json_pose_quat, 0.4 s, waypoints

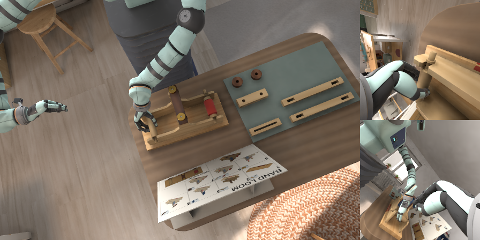R 381 -394 251, 5 71 -71, 5 70 71, 0, tips 9 37 101, 18 39 105, 3 43 106. L 491 -128 76, 55 37 -75, 0 90 44, 22, tips 12 -20 104, 18 -55 105, 3 -56 105. Base. Camera 851 -3 1117, -32 -1 -95, 29 95 -10
{"right": {"position": [0.381, -0.394, 0.251], "rotation": [0.014, 0.035, 0.923, 0.383], "gripper": 0.000, "thumb": [0.009, 0.037, 0.101], "index": [0.018, 0.039, 0.105], "middle": [0.003, 0.043, 0.106]}, "left": {"position": [0.491, -0.128, 0.076], "rotation": [0.277, 0.063, 0.934, 0.216], "gripper": 0.022, "thumb": [0.012, -0.020, 0.104], "index": [0.018, -0.055, 0.105], "middle": [0.003, -0.056, 0.105]}, "base": [0.000, 0.000, 0.000]}

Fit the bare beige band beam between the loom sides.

{"right": {"position": [0.382, -0.394, 0.251], "rotation": [0.014, 0.035, 0.923, 0.382], "thumb": [0.010, 0.037, 0.101], "middle": [0.004, 0.040, 0.105]}, "left": {"position": [0.491, -0.128, 0.074], "rotation": [0.283, 0.066, 0.933, 0.213], "gripper": 0.024, "thumb": [0.012, -0.019, 0.104], "index": [0.018, -0.056, 0.105], "middle": [0.003, -0.057, 0.105]}}
